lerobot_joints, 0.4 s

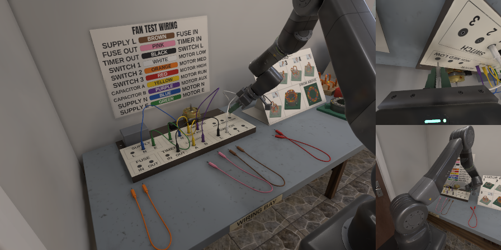R joints 19 56 67 56 39 -89, 729 -141 895, 60 35 -72, -51 86 0, 11. Torso joints 481. Base. Camera 29 431 1335, 78 -38 -49, -48 -88 -9
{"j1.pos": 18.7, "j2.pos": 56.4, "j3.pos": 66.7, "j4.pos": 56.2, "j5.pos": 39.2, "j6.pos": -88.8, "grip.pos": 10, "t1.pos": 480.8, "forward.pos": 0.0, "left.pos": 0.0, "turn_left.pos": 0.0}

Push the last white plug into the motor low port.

{"j1.pos": 19.1, "j2.pos": 57.5, "j3.pos": 66.8, "j4.pos": 59.2, "j5.pos": 38.7, "j6.pos": -92.3, "grip.pos": 0, "t1.pos": 480.8, "forward.pos": -0.1, "left.pos": 0.1, "turn_left.pos": 0.0}
